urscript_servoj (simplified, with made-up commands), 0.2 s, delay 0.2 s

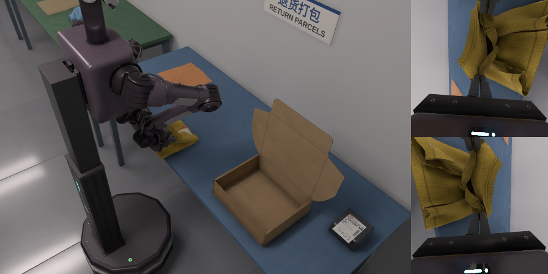R joints 69 10 -147 119 -35 -99 90, 291 -84 881, 80 11 -59, 59 0 81, 3. L joints 55 16 -129 114 -65 -104 102, 291 60 883, 80 -11 -58, -59 0 -81, 3. Torso joints 849. Base. Camera -325 -1075 2042, 45 55 -70, 79 -61 4
right: servoj([1.1974, 0.1721, -2.5632, 2.0733, -0.6097, -1.7327, 1.5719])
right: rq_move(249)
left: servoj([0.9603, 0.2776, -2.2525, 1.9885, -1.1425, -1.8202, 1.7768])
left: rq_move(247)
set_torso([0.849])
set_base([0.000, 0.000, 0.0000])

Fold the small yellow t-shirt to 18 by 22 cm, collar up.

right: servoj([1.0226, 0.1360, -2.5557, 1.9221, -0.7635, -1.8693, 1.7092])
right: rq_move(242)
left: servoj([0.8734, 0.1924, -2.3451, 1.8458, -1.0941, -1.9323, 1.8317])
left: rq_move(253)
set_base([0.000, 0.000, 0.0001])
